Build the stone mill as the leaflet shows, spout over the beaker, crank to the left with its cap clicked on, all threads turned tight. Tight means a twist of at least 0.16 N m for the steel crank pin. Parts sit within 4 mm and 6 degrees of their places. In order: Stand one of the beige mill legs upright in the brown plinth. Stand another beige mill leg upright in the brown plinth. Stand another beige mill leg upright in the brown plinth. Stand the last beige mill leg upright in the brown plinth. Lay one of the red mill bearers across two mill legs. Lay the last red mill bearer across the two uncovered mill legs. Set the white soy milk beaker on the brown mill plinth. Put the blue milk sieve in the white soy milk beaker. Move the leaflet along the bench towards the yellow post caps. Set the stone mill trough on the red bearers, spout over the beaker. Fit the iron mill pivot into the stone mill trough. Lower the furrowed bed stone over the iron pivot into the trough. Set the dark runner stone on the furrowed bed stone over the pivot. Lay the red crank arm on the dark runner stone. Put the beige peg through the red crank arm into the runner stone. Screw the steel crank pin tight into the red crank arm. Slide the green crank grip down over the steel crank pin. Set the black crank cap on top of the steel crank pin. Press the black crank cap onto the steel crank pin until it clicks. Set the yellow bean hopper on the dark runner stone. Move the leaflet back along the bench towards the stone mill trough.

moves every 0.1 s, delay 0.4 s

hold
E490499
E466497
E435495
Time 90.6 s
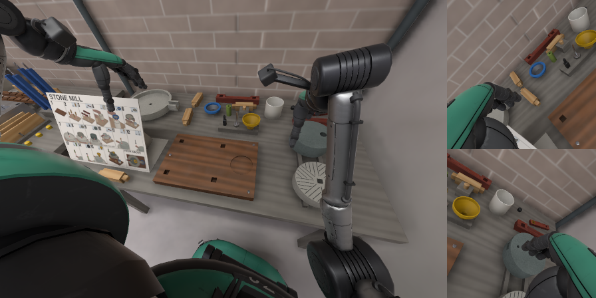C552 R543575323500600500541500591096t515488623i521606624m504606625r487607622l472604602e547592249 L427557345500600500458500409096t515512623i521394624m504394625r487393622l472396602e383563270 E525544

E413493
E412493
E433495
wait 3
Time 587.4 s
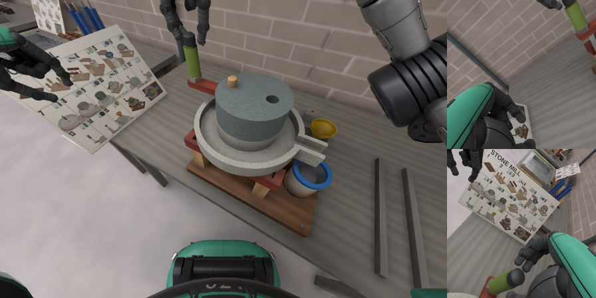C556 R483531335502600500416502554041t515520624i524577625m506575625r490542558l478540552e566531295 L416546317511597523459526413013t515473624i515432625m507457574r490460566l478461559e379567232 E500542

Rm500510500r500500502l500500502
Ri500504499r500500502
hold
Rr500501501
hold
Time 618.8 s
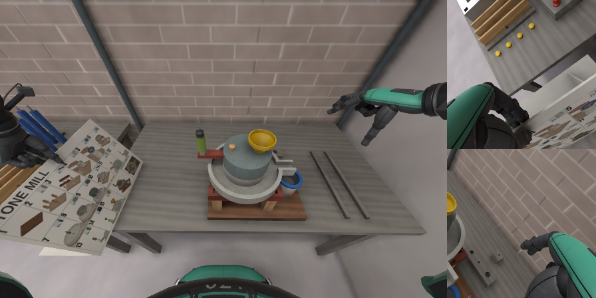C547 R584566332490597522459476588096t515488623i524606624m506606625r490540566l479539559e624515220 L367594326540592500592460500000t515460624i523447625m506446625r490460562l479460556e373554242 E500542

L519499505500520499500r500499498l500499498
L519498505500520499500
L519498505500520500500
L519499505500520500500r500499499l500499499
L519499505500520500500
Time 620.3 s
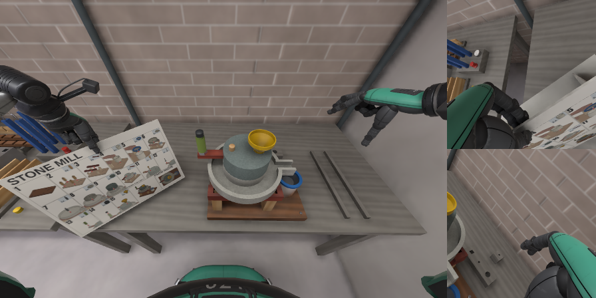C547 R584566332490597522459476588096t515488623i524606624m506606625r490540566l479539559e623515220 L400587332518595476555470422000t515460624i523447625m506446625r490458556l478459551e374555247 E500542

L519499505500520500500
L518498505501519500500
L517499503500516500500
L514498502500513500500
L510499501500509500500t502484494r500499500
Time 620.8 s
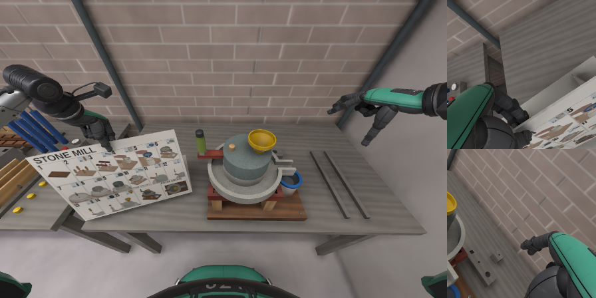C547 R584566332490597522459476588096t515488623i524606624m506606625r490540566l479539559e623515220 L409587334508595471525470408000t515460624i523447625m506446625r490458556l478459551e377558251 E500542

hold
hold
L500499500500500500500
hold
L500500500
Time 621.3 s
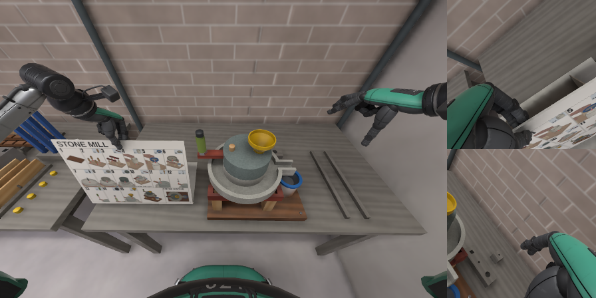C547 R584566332490597522459476588096t515488623i524606624m506606625r490540566l479539559e623515220 L417587336500596470500470404000t515460624i523447625m506446625r490458556l478459551e379561256 E500542

L500510500499500500500
L500520502498501500500
L500522511494501500500
L500517522491500500500
L500513528489500500500
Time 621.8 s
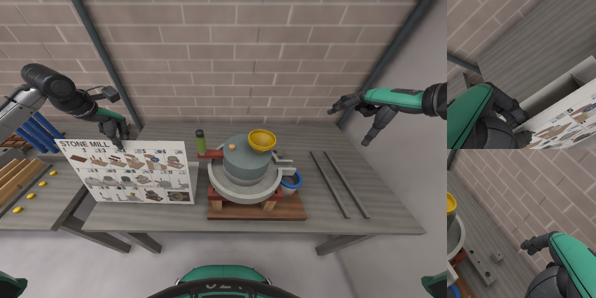C547 R584566332490597522459476588096t515488623i524606624m506606625r490540566l479539559e623515220 L417587336500596471499471404000t514460624i523447625m506446625r490457556l478459551e379561256 E500542

L501512528489500500500
L501511524490500501500
L501509519492500501500
L500505511
L500501504499500500500
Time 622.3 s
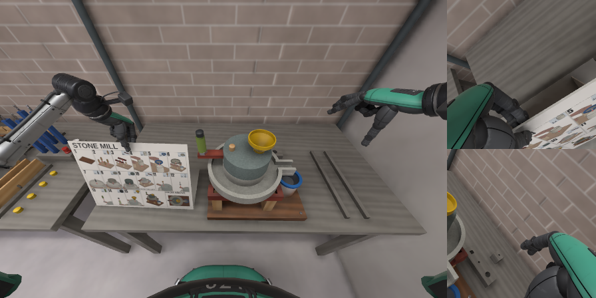C547 R584566332490597522459476588096t515488623i524606624m506606625r490540566l479539559e623515220 L417596343500592460498460408000t515460624i523447625m506446624r490457556l478459551e386565265 E500542

L499499500
hold
hold
hold
L500500500t501487495i499508497m500505498
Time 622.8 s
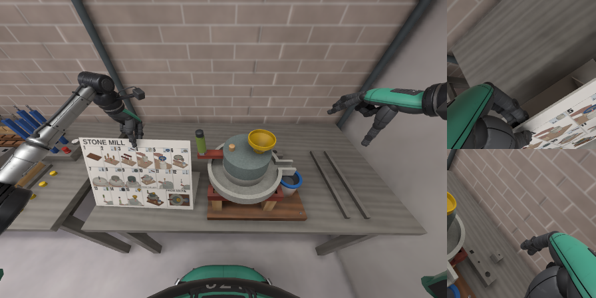C547 R584566332490597522459476588096t515488623i524606624m506606625r490540566l479539559e623515220 L417599351499586449498449414000t515460624i523447625m506446624r490457556l478459551e394565275 E500542

Lt500496498i500503499m500502499
Lt500501500i500499500m500499500
Lt500501500
Lt500501500i500498500m500498500
Lt500502500i499498500m500498500
Lt500506500i500493500m500494500r500501501l500501501
Lt500511500i501485499m500486500r500500503l501502503
Lt501512500i500483499m500483500r500502506l501502505
Li500490499m500490500r500501503
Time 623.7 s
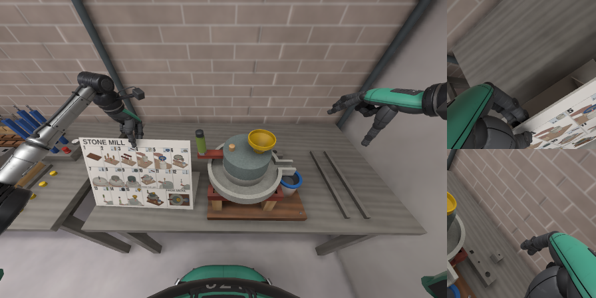C547 R584566332490597522459476588096t515488623i524606624m506606625r490540566l479539559e623515220 L417599351499586450498450414001t514462624i523446626m506445625r490457556l478459551e394565275 E500542

Li500498500m501498500r500503504
Lr500502504l500500502
hold
Ll500500502
Lr500499502
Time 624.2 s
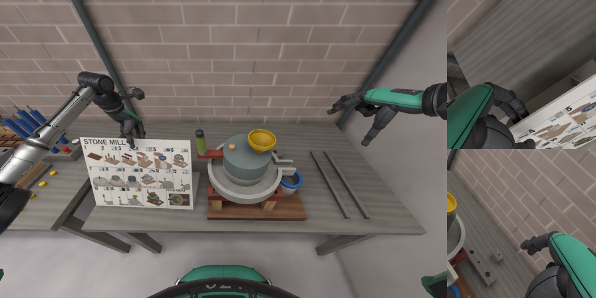C547 R584566332490597522459476588096t515488623i524606624m506606625r490540566l479539559e623515220 L417599351499586450498450414031t515474624i523428625m506428625r490459561l479461555e394565275 E500542

L500499500l501500502
L500497501
L500489505
L499479508
L494469508
L486463504501500500500
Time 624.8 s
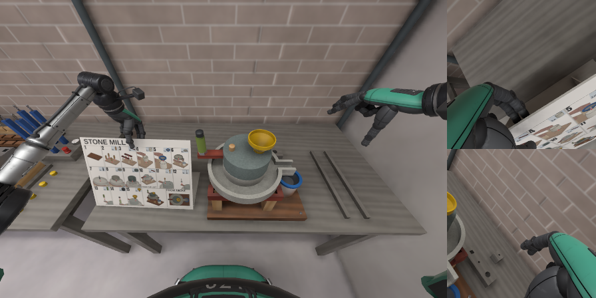C547 R584566332490597522459476588096t515488623i524606624m506606625r490540566l479539559e623515220 L417599351499586450498450414030t515476624i524430625m507430625r490460566l478461558e394565275 E500542

L476464493
L469469483e480483487
L469476480e477482483
L475481483e482486485
L486490490e491493492
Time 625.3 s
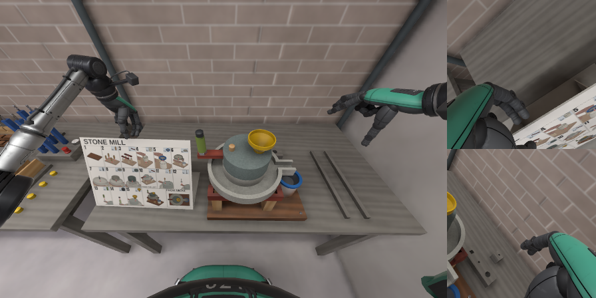C547 R584566332490597522459476588096t515488623i524606624m506606625r490540566l479539559e623515220 L415590353499586450498450414030t515476624i524430625m507430625r490460566l479461559e395561279 E500542

hold
hold
hold
hold
hold
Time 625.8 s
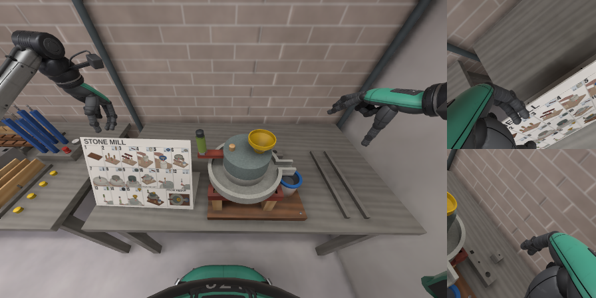C547 R584566332490597522459476588096t515488623i524606624m506606625r490540566l479539559e624515220 L402577346499587451498451413030t515476624i524430625m507430625r490460566l479461559e387554273 E500542

hold
hold
hold
hold
hold
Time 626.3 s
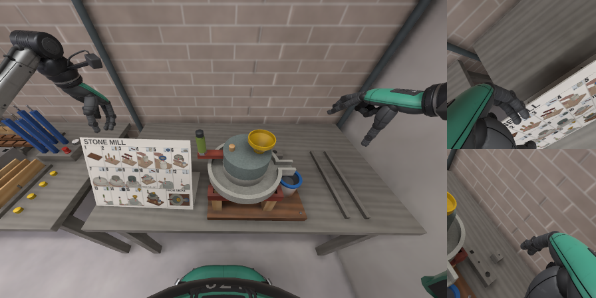C547 R584566332490597522459476588096t515488623i524606624m506606625r490540566l479539559e623515220 L402577346499587450498450413030t515476624i524430625m507430625r490460566l479461559e387554273 E500542

hold
hold
hold
hold
hold
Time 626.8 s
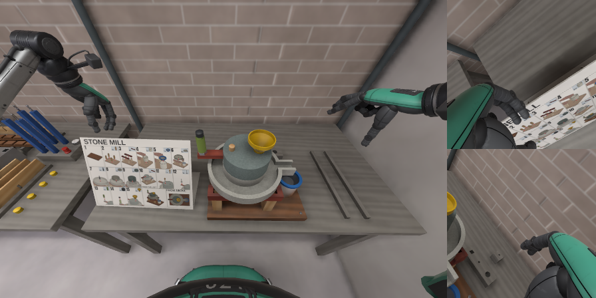C547 R584566332490597522459476588096t515488623i524606624m506606625r490540566l479539559e623515220 L402577346499587450498450413030t515476624i524430625m507430625r490460566l479461559e387554273 E500542

done
